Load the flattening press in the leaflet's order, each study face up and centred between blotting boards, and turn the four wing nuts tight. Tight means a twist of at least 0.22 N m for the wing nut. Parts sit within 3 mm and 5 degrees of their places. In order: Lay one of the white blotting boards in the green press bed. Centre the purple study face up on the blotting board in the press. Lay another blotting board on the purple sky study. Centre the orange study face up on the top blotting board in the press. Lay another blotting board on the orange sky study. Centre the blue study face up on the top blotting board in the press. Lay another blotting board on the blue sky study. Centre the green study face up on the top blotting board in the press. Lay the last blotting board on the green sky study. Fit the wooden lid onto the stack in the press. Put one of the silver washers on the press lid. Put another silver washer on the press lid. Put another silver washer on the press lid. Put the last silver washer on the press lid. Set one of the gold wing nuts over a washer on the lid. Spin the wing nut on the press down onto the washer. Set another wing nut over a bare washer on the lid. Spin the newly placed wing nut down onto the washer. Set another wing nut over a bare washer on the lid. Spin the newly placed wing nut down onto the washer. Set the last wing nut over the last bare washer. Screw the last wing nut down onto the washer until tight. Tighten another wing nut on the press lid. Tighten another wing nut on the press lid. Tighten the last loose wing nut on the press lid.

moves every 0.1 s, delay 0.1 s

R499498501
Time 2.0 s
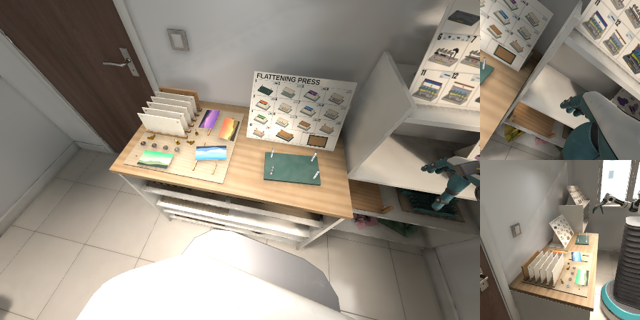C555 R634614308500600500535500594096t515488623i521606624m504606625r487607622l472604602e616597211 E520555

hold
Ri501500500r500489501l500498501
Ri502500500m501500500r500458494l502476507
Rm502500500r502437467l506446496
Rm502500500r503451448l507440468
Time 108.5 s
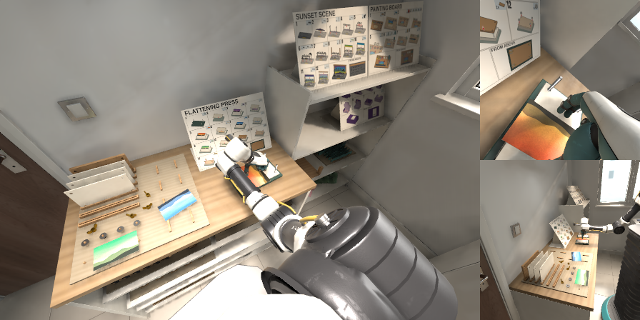C547 R523664392500600500586500551077t515501624i524592625m506594625r490540566l479539560e534626305 E460546

R500464499m500499500
R500476498
R500487499
hold
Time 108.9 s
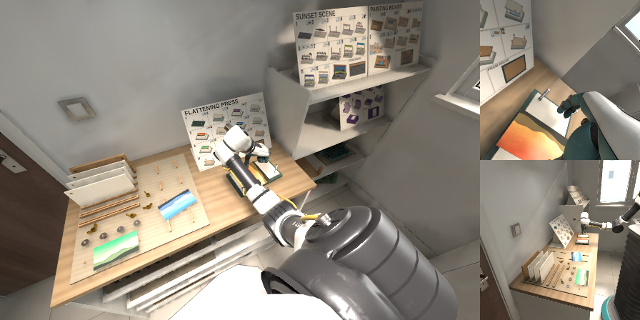C547 R523652392500600500586500551076t515501624i524592625m507593625r490540566l479539560e535625308 E460546

R500498499
hold
R499496499499496500500t500504500i500498500m500498500
R498494499498490500500t501514501i500493501m500493500r500500498l500500498
R498490499496481500500t500506500i500497500m500497500r500500499l500499500
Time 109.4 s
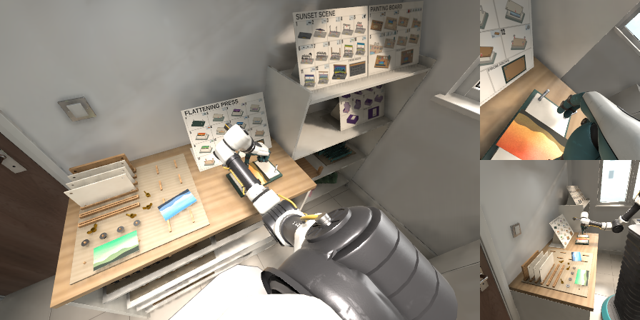C547 R523652392500600499585501553075t515502624i523592625m507592625r490540566l479539560e535624308 E460546

R498486500494470500500t500515499i500492500m500492499r500500498l500500498
R498485502493461500500t499494499i500501499m500501500r500500501l500500501
R498487503493455500500
R498491503493453500500i500504500
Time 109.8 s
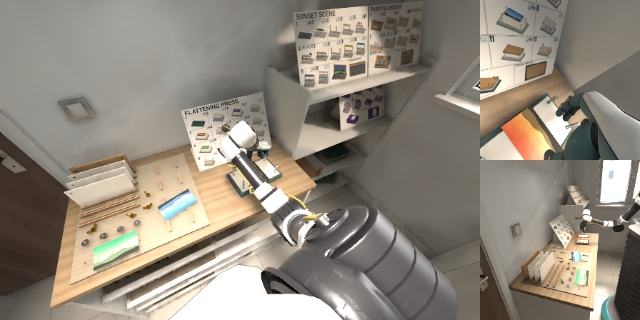C547 R523648392501600493565505576055t515515624i523585626m507585625r490540564l478539558e543624308 E460546

R497494503493453500500
R497497503493453501500
R497499502492454503500
R498500501491454504500
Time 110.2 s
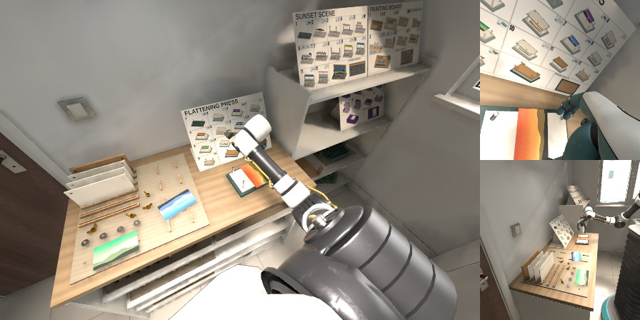C547 R522645394509599485504514599069t514505624i524589625m507589625r490540566l478539560e558619311 E460546

R499499500491454505500
R500498500492454506500
R500497499493454508500
R501498498495453509500
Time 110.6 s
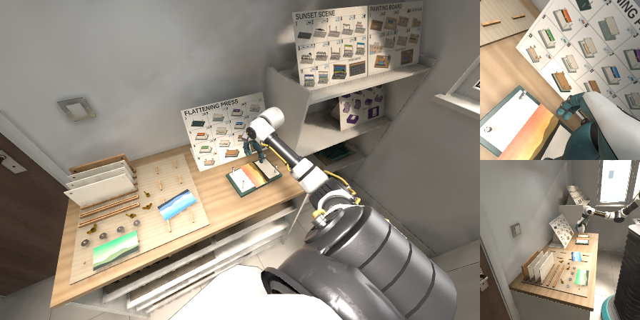C547 R521646394516597481436525573069t514505624i523589625m507589625r490540566l478539560e568609318 E460546

R501499497497454510500
R501501496499454510500
R502504495502454511500
R503508494504456511500
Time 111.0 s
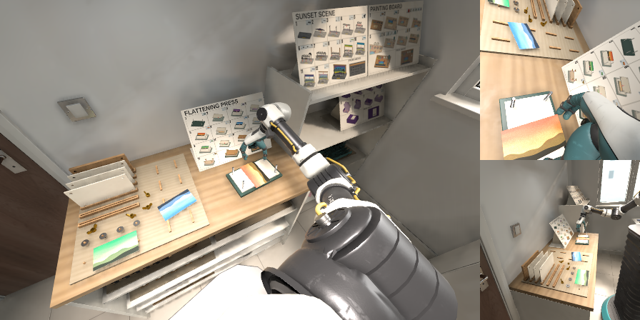C547 R522646393514598487403517516069t514505624i523589625m507589625r490540566l478539560e565603324 E460546

R504510494505458511500
R503510493504465510500
R503508494503475507500
R501505496502486504500
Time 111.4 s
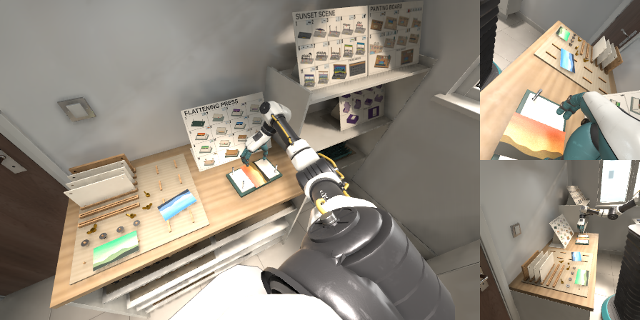C547 R523650392505600497406503465069t514505624i524589625m507589625r490540566l478539560e558602328 E460546

hold
R500498498501498500500
hold
R501498498500500500500
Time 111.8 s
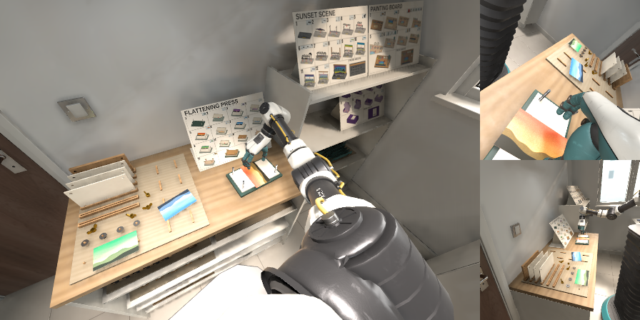C547 R523652391499600500414500448069t514505624i523589625m507589625r490540566l478539560e555602329 E460546

hold
hold
R499504498
R500512498
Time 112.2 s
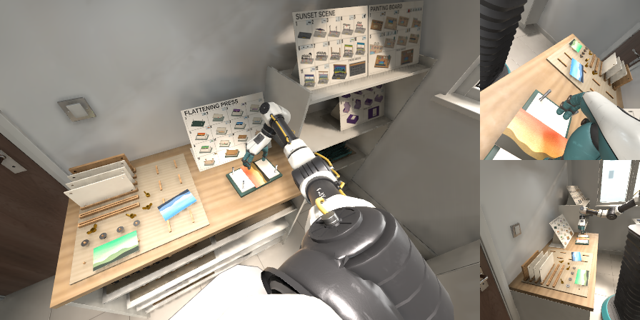C547 R523652391499600500414499448069t514505624i524589625m507589625r490540566l478539560e555601329 E460546

R500521498
R499526498
R499526498
R500522498500500499500
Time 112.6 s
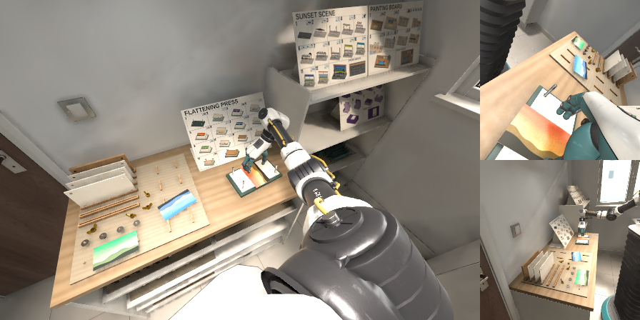C547 R523660391499600500414499449069t514505624i523589625m507589625r490540566l478539560e552603329 E460546

R500514499
R499510498
R500505498
R500502498
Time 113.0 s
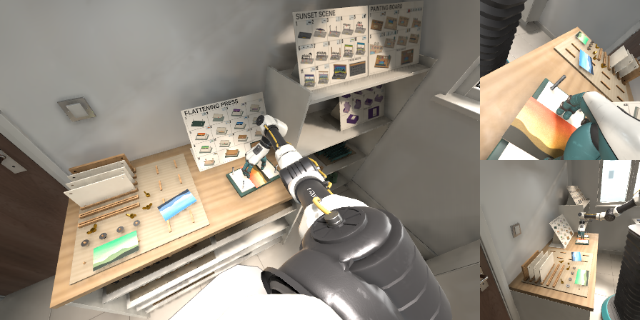C547 R523668391500600499414500448069t514505624i523589625m507589625r490540566l478539560e547603330 E460546

R500500498
hold
hold
Rt501506501i500495500m500495501
hold
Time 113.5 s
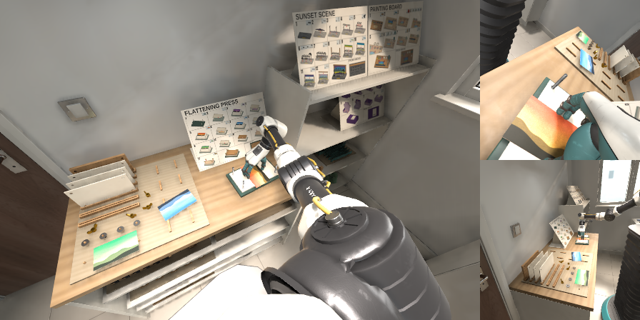C547 R523669392500600500414499448069t514505624i524589625m507589625r490540566l478539560e546602331 E460546

hold
Rt500504500i501500500m500498500
Rt500507499i500499500m500497499r500500497l501500497
hold
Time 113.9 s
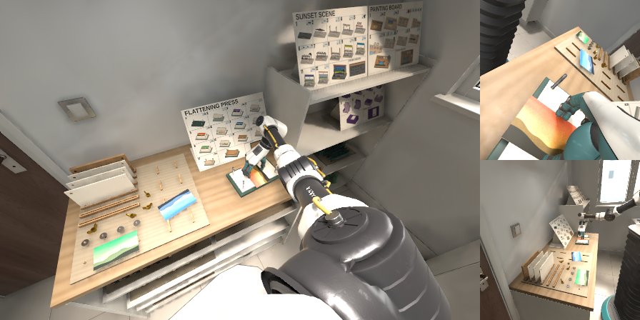C547 R523669392500600500414500448062t515509625i524585625m507587625r490540566l478539560e546602331 E460546

Rt500506500r500500497
R500500497r500500497l501500498
hold
R500499497r500500497l500500498
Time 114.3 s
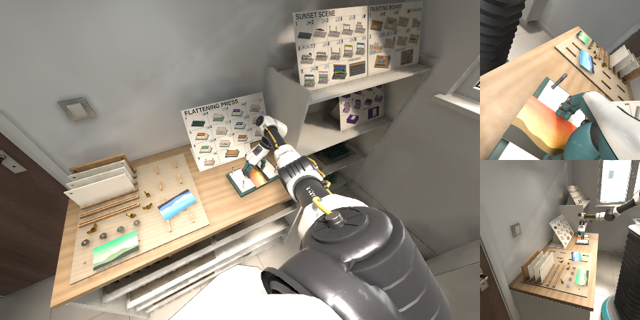C547 R523669392500600500414500448061t515510624i524585625m507587625r490540562l479539556e546602331 E460546

R500498497
Rr500501498l500501498
R500497498
R500496498
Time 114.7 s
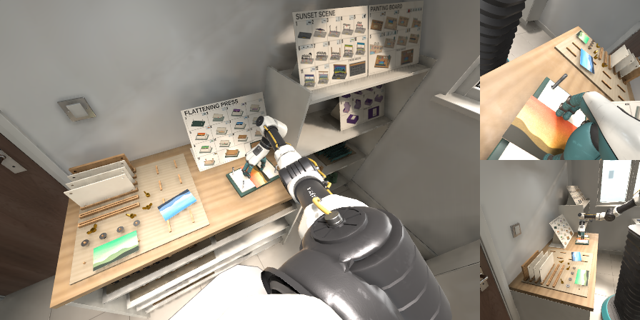C547 R523669391500600500414500448061t515510625i524585625m507587625r490540559l479540554e546603330 E460546

R500495498r500501499l500501499
R500493498
R500492497
R500490497
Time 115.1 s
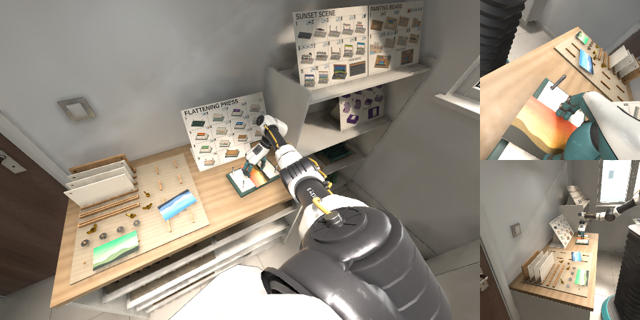C547 R523668391500600500414500449061t515510625i524585625m507588625r490541558l478541553e547603330 E460546

R500489498
hold
hold
Rr499501499
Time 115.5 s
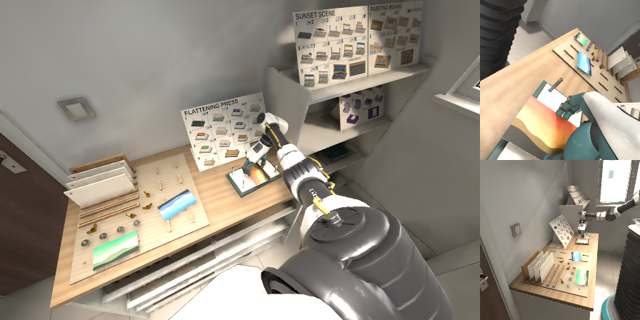C547 R523665391500600500414500449061t515510625i524585625m507588625r490541558l478541552e549603329 E460546

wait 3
R500497497
hold
R500497497
hold
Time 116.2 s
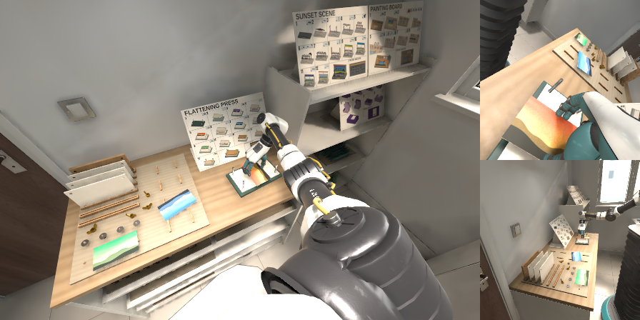C547 R523665391500600500414500448061t515510625i524585625m507588625r490542557l478541552e549603329 E460546

hold
R500493498
R500486498500501500500
R500472498499503499500
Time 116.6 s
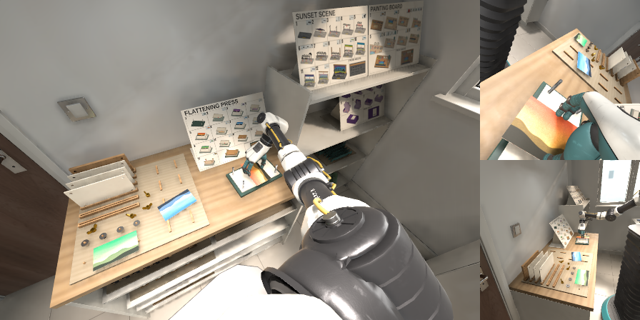C547 R523663391500600500414500449061t515510625i524585625m507588625r490542557l478541552e550603329 E460546

R500458498499506497500
R501449497498513495500
R502449496498521495500
R502462497500532497500
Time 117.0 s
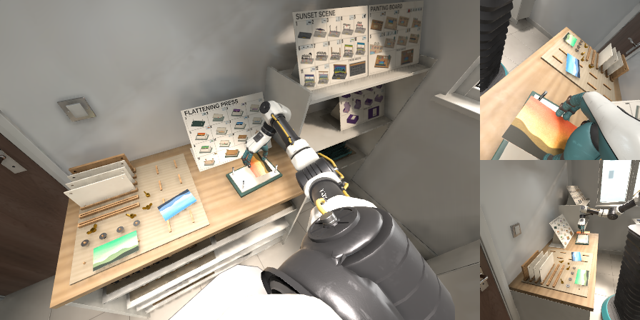C547 R524647390505600497408504460061t515510625i524585625m507588625r490542557l478541552e558602328 E460546

R500480498503540499500
R498497499503545500500
R496506501503546502500
R495510502502545501500
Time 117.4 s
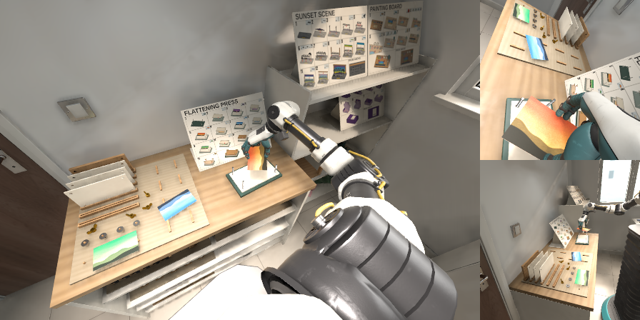C547 R523641390506600497401507515061t515510625i524585625m507588625r490542557l478541552e579595321 E460546

R496511502501544500500
R498514502502543500500
R500517501503540501500
R501516500504531502500
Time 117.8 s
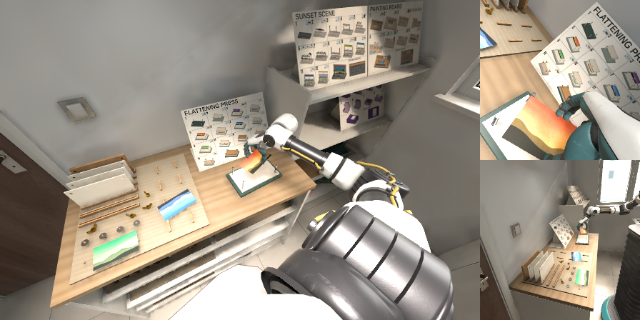C547 R522645391504600496423506564061t515510625i524585625m507588625r490542557l478541552e587596314 E460546

R501512500504521503500
R500507500503511502500
hold
hold
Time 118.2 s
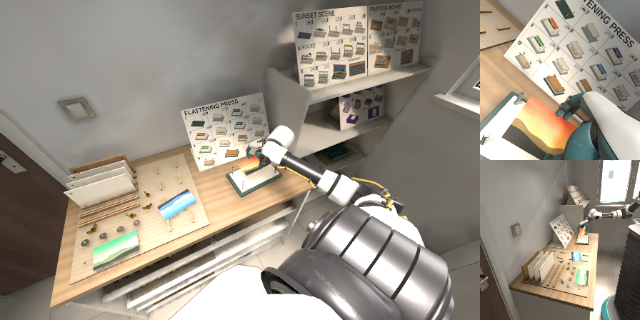C547 R522651392499600500449500586061t515510625i524585625m507588625r490542557l478541552e586604308 E460546

hold
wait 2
R500499500
R499500500
hold
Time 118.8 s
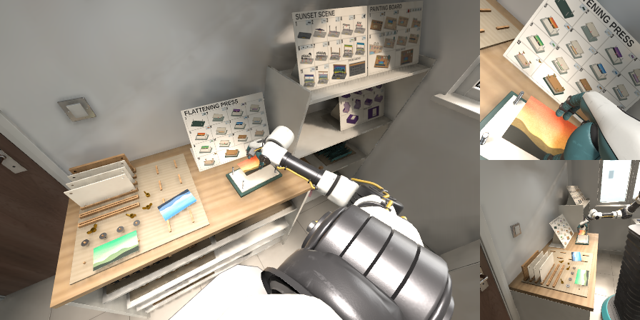C547 R523651392500600500449500586061t515510625i524585625m507588625r490542557l478541552e585604308 E460546

hold
hold
R500504500500501499500
R500510500
R499520500
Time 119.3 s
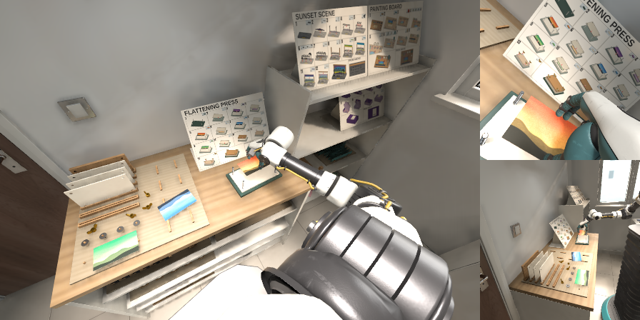C547 R523652392500600500449500586061t515510625i524585625m507588625r490542557l478541552e584606307 E460546

R500526500
R499527500
R499524500501501500500
R499518499
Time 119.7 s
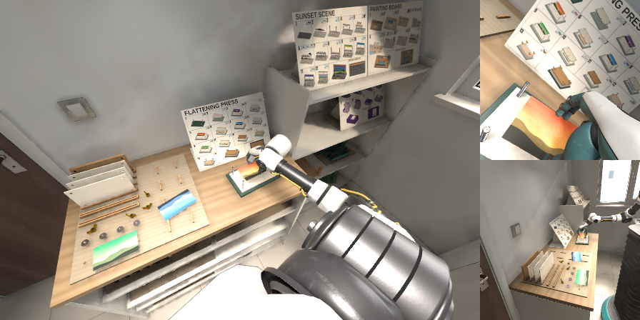C547 R523662392500600500449501586061t515510625i524585625m507588625r490542557l478541552e579613304 E460546

R500513498
R500507499
R499503499
R499500500
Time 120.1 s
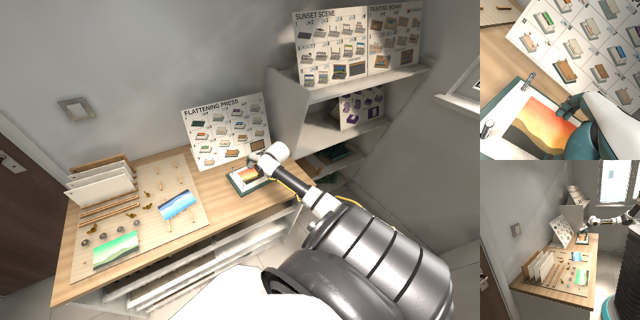C547 R523668392500600500450500587061t515510625i524585625m507588625r490542557l478541552e576616302 E460546

hold
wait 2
Rt501504500i500499500r500500501
Rt501499500i500502500m499500500r500500502l500500502
Rt500494500i500506500m500503500r500498506l501498505
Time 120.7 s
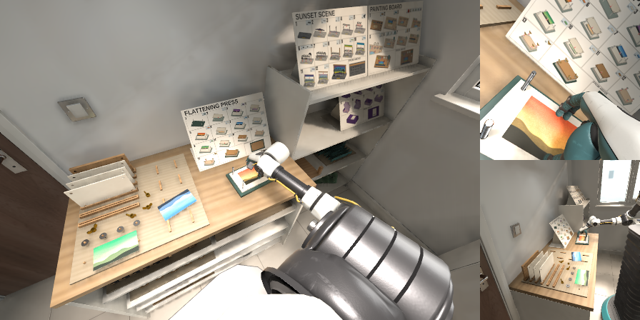C547 R523669393500600500450500587061t515510625i524585625m507588625r490542558l478541552e575617302 E460546

Rt500492500i500507500m500505501r500499504l500499503
hold
Rm500502500r500500502l500500502
R499496499
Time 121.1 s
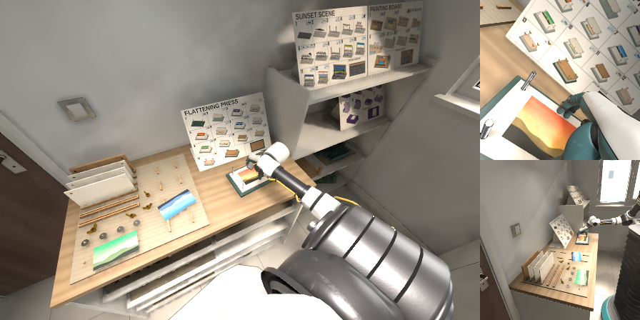C547 R523669393500600500450500587074t515503625i524591625m506592626r490541562l478540556e575617302 E460546

R499492499r500500502
R499482499r500500502l501500501
R500469499
R500463499l500500501
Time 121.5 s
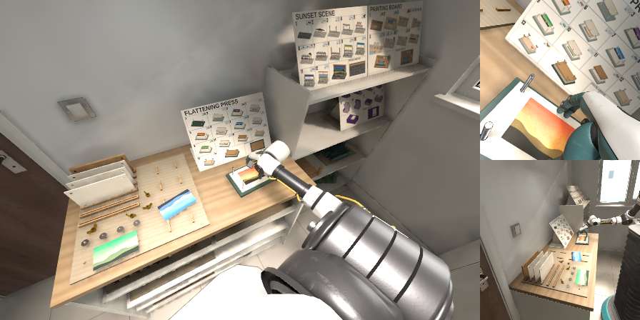C547 R523667392500600500450500587075t515502625i524592625m506592625r490541564l478540558e577615302 E460546

R499466499
R499476499
hold
hold
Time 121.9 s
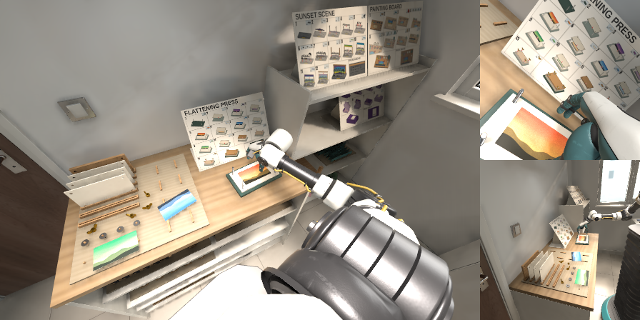C547 R523653392500600501450500587075t515502625i524592625m506592625r490541566l478540559e583607307 E460546

R499499499
hold
R499496499t500511500i500488500m500488500
R498491499500500499500
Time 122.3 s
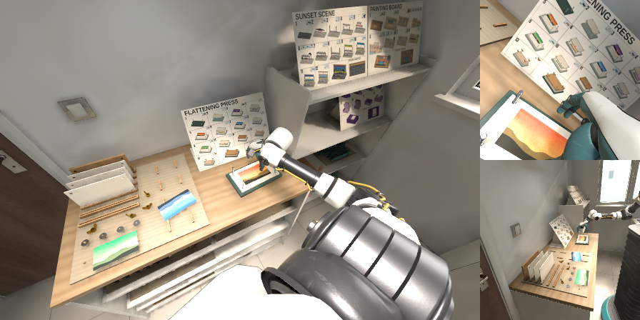C547 R523652392500600500450500587074t515502625i524591625m506592625r490541566l478540559e584607307 E460546

R497488499t500510500i500489500m500488500
R496488499t500509500i500488500m500488500
R497492499500499499500t500509500i500488500m500488500
Rt500509500i500487500m500488500
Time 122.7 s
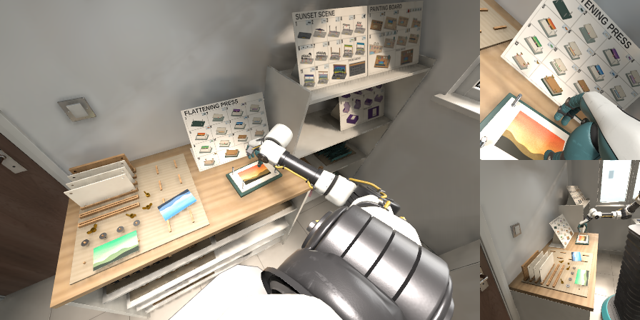C547 R522649392501600500450500587047t515514625i524576626m506576625r490541566l478540559e584605308 E460546

Rt500510500i500494500m500495500
Rt500511500i500495500m500494500
Rt500504499i500496499m500497499
Rt500503500i500498500m500497500 B500500503
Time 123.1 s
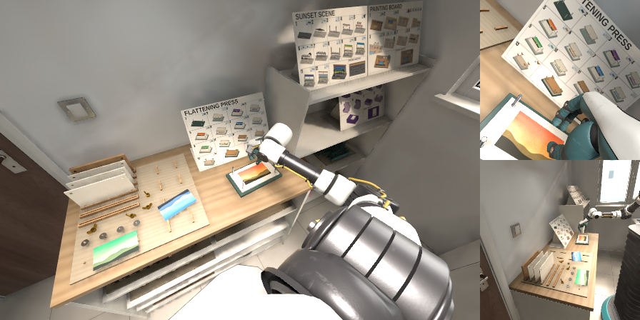C547 R522648392502600500449501586021t515528625i524564626m506564626r490541566l478540559e584605308 E460546

Rt500508498i499495499m500496499 B500500512
Rt500503500i500500501m500499500 B500500526
Ri500501500 B501500541
B501500554
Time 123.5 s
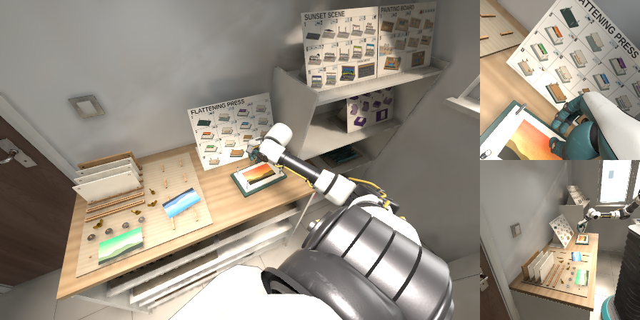C547 R522648392502600500449501586012t515533624i523560625m506561625r490541566l478540559e584605309 E460546

B501500565
Rt500499500 B501500571
B501500575
B501500577
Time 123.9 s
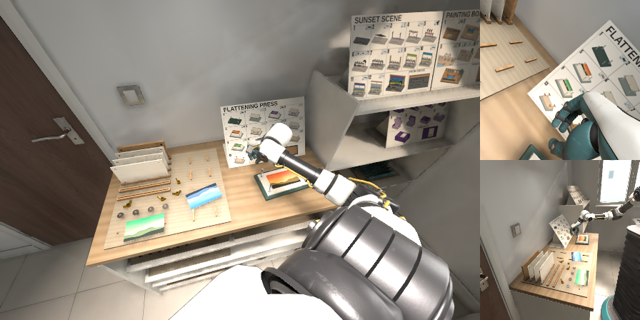C547 R522648392502600500449501586016t515531624i524562625m506562625r490541566l478540559e586605306 E460546

B501500576
B501500569
B501500560
B501500549
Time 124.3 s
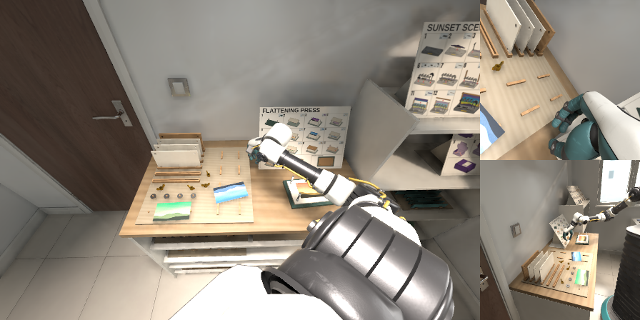C547 R522648392502600500449501586016t515531624i524562625m506562625r490541566l478540559e584605308 E460546

B501500535
B500500521
hold
hold
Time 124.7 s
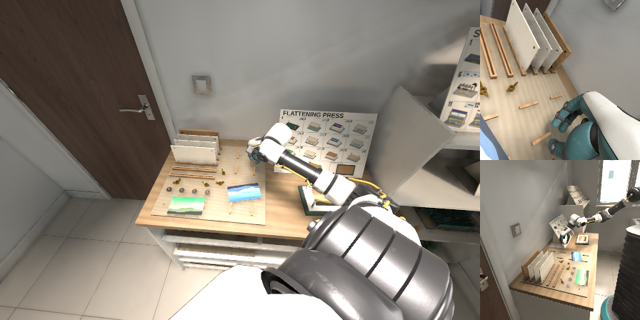C547 R522648392502600500449501586016t515531624i524562625m506562625r490541566l478540559e584605308 E460546

hold
hold
hold
R491496501501502502500
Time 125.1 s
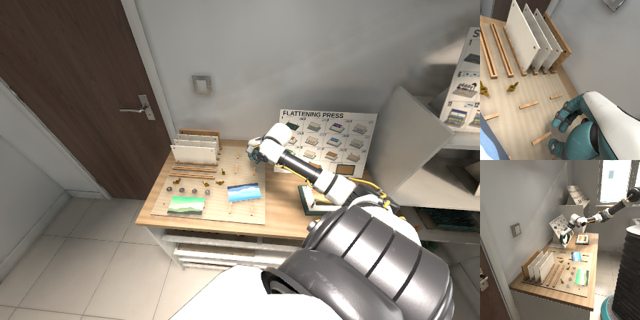C547 R522648392502600500449501586016t515531624i524562625m506562625r490541566l478540559e584605308 E460546

R481492503501505504500
R465488508501508507500
R453485512501511510500
R444484515500514511500
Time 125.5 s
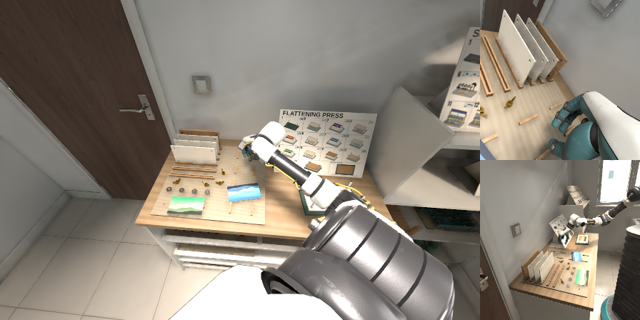C547 R515646394496600501455497589016t515531624i524562625m506562625r490541566l478540559e575612308 E460546

R441484517499516511500
R439485518499517509500
R438486518499517506500
R438488517499518504500
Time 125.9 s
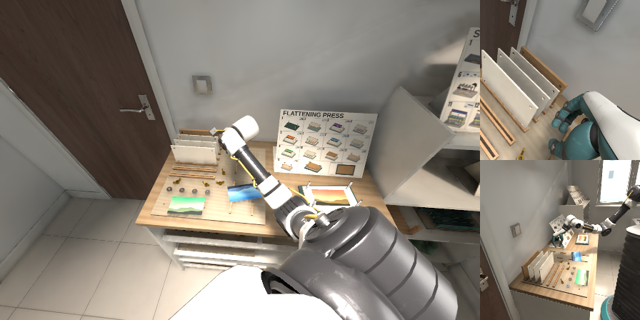C547 R491640401481598503476493597016t515531624i524562625m506562625r490541566l478540559e544622311 E460546

R437490516498518503500
R440496515497517502500
R445500514497515503500
R459504510497511503500
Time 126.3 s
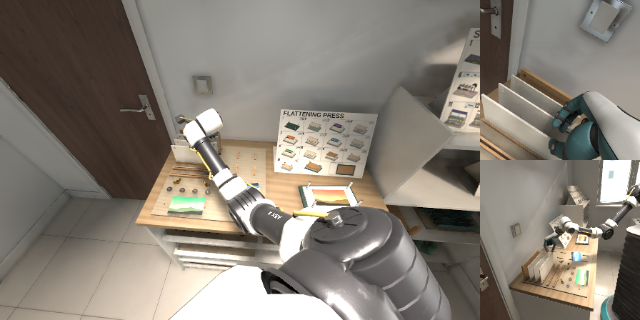C547 R463637409477597504503497600016t515531624i524562625m506562625r490541566l478540559e511616313 E460546

R474504506498507502500
R488503503499504501500
hold
hold
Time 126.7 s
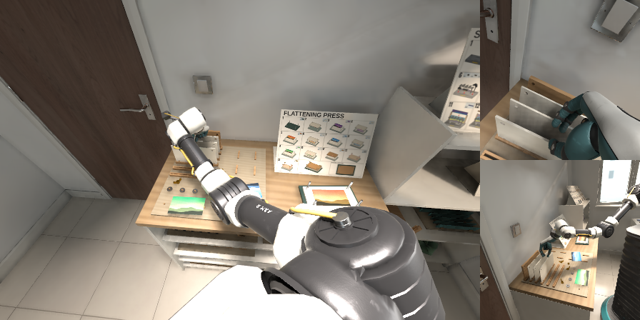C547 R453639412475597503512500599016t515531624i524562625m506562625r490541566l478540559e500608316 E460546

hold
hold
R498504496500499500500
R496510494
R496517493500499500500
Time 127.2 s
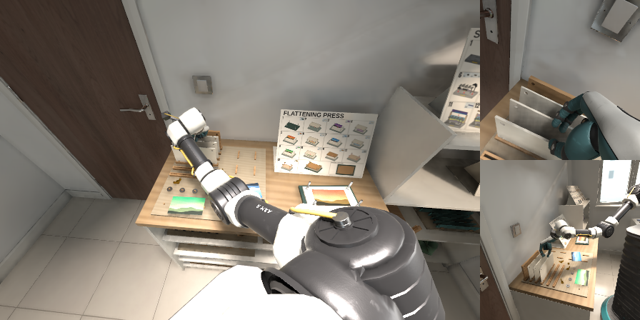C547 R453639412474597503512500599016t515531624i524562625m506562625r490541566l478540559e499608315 E460546

R497520495500499500500
R499518497
R500513498t500505500i500495500m500496500
R500505500
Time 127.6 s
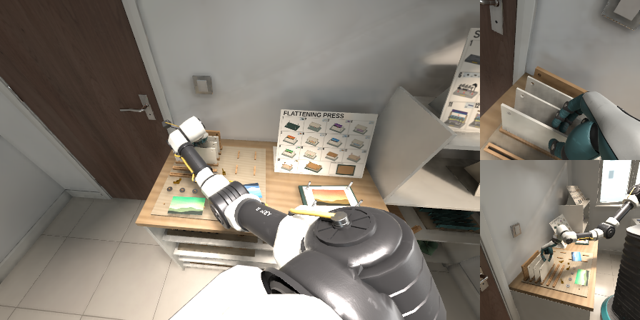C547 R451647410475597502510501599016t515531624i524562625m506562625r490541566l478540559e499609314 E460546

R500501500t500505500i500495500m500495500
Rt500504500i500495500m500495500
R500498499t500504500i500495500m500495500
Rt500504500i500495500m500495500
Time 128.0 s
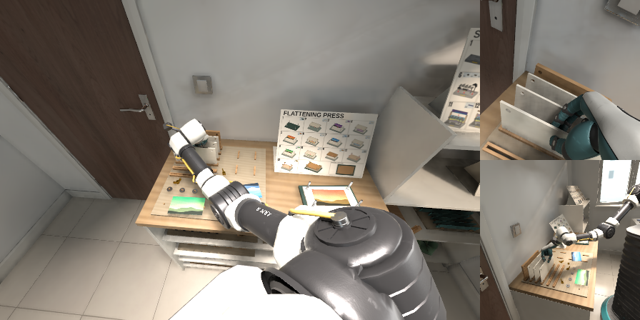C547 R451649411474597502510500599004t515537624i524556626m506556625r490541566l478540559e499609314 E460546

Rt500504498i499498499m500498499
Rt502516493i498493496m499494496r500500498l501500498
Rt503527487i497488494m499489493r500500497
Rt504529486i497486494m499487493l501500497
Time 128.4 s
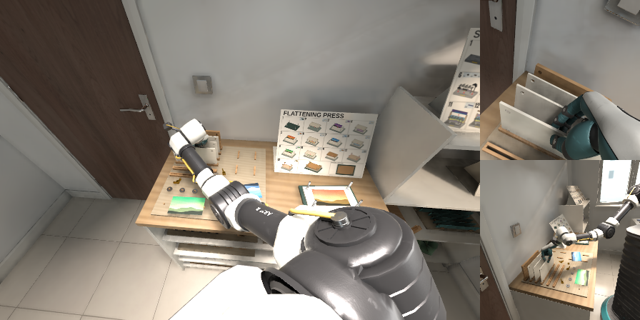C547 R451649411474597502510500599000t515539624i523554625m506554625r490541565l478540559e499609314 E460546

Rr500500497
R500497498r500500497l501500498
R500497497t503527487l500500498
Rr500501497l500500498
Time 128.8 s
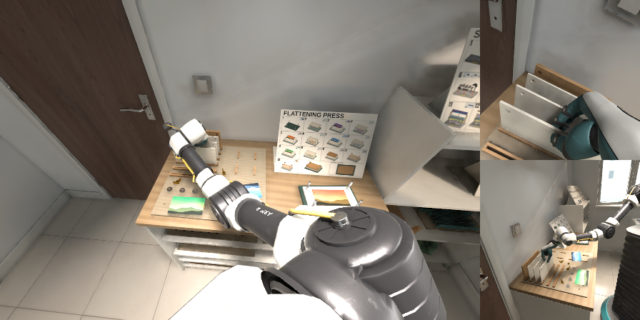C547 R451649411474597502511500599000t516540623i523553625m509553624r490541561l479540556e499609314 E460546

hold
Rm496487493r500501497l500501498
hold
hold
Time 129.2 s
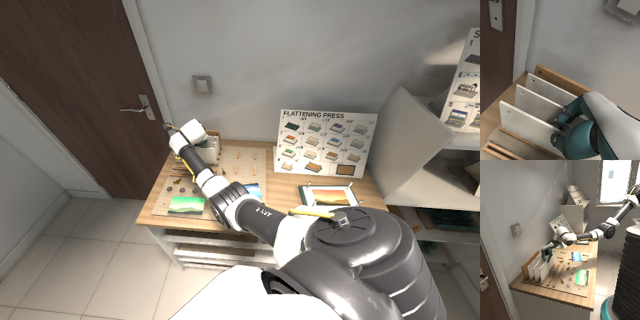C547 R451649410474597502510500599000t516540623i523553625m508553624r490541558l479540553e500610313 E460546

Rr500501498l500501498
R500496499
R500492499
R500486499
